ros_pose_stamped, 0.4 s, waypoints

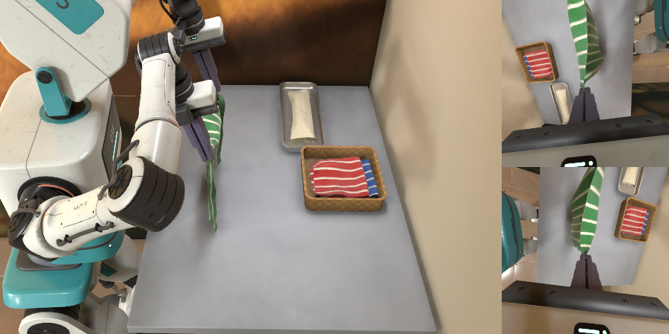R 346 -54 254, 26 3 -96, 96 -10 26, 3. L 374 184 262, 26 2 -97, -96 11 -26, 2. Base. Camera 357 -829 938, 8 72 -68, 99 -10 0
right_pose: {position: {x: 0.3456, y: -0.0538, z: 0.2537}, orientation: {x: 0.735, y: 0.665, z: 0.110, w: 0.076}}
right_gripper: {position: 0.0025}
left_pose: {position: {x: 0.3742, y: 0.1840, z: 0.2620}, orientation: {x: -0.663, y: 0.737, z: -0.080, w: 0.103}}
left_gripper: {position: 0.0020}
base: {forward: 0.0000, left: 0.0000, turn_left: 0.000}

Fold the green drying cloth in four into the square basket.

right_pose: {position: {x: 0.3716, y: -0.0572, z: 0.2351}, orientation: {x: 0.734, y: 0.665, z: 0.113, w: 0.079}}
right_gripper: {position: 0.0023}
left_pose: {position: {x: 0.4006, y: 0.1814, z: 0.2434}, orientation: {x: -0.663, y: 0.736, z: -0.082, w: 0.107}}
left_gripper: {position: 0.0001}
base: {forward: -0.0001, left: 0.0000, turn_left: 0.000}
